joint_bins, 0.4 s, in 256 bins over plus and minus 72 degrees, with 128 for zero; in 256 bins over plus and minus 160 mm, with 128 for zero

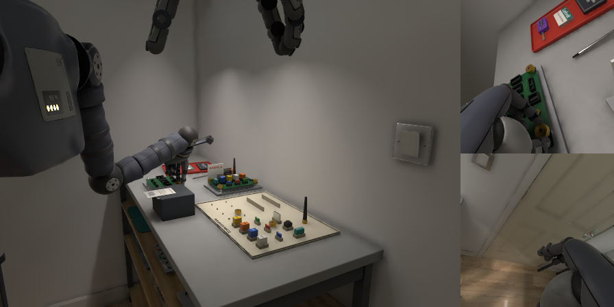R joints 118 73 -77 131 91 -95 58, 400 -270 453, 0 0 -100, 100 0 0, 96, tips 15 -12 123, 21 106 124, 4 106 125, -13 107 122, -28 104 102. L joints -1 17 42 101 -24 -103 73, 269 614 43, 0 0 -100, 53 -85 0, 7, tips 14 -30 125, 15 -61 125, 6 -44 72, -10 -40 63, -21 -39 57. Torso joints 819. Base. Camera 390 -574 414, 6 97 -21, 100 -6 0

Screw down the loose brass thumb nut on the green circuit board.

128 128 128 128 128 128 128 255 128 128 128 128 128 128 128 128 128 128 128 128 128 128 128 93 135 133 143 179 171 76 0 128 128 128 128 128 128 128 128 125 128 128 125 128 127 126 128 128 128 128
